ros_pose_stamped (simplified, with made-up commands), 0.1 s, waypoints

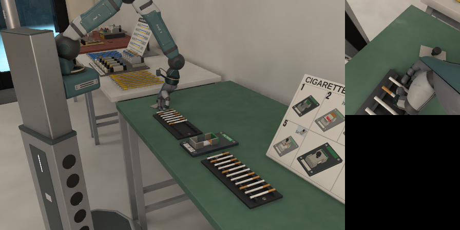R 331 -269 16, -48 -37 -79, 25 81 -53, 4, tips 18 33 106, 18 61 108, 6 44 75. Base. Camera -686 -1253 590, 68 62 -38, 66 -75 -6
pose: {position: {x: 0.3315, y: -0.2694, z: 0.0157}, orientation: {x: -0.192, y: -0.928, z: 0.244, w: 0.207}}
gripper: {position: 0.0043}
thumb: {thumb_x: 0.0177, thumb_y: 0.0332, thumb_z: 0.1063}
index: {index_x: 0.0179, index_y: 0.0612, index_z: 0.1077}
middle: {middle_x: 0.0061, middle_y: 0.0439, middle_z: 0.0747}
base: {forward: 0.0000, left: 0.0000, turn_left: 0.000}

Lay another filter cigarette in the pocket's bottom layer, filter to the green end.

pose: {position: {x: 0.3316, y: -0.2698, z: 0.0159}, orientation: {x: -0.192, y: -0.928, z: 0.243, w: 0.206}}
gripper: {position: 0.0000}
thumb: {thumb_x: 0.0177, thumb_y: 0.0372, thumb_z: 0.1063}
index: {index_x: 0.0189, index_y: 0.0562, index_z: 0.1077}
middle: {middle_x: 0.0060, middle_y: 0.0440, middle_z: 0.0747}
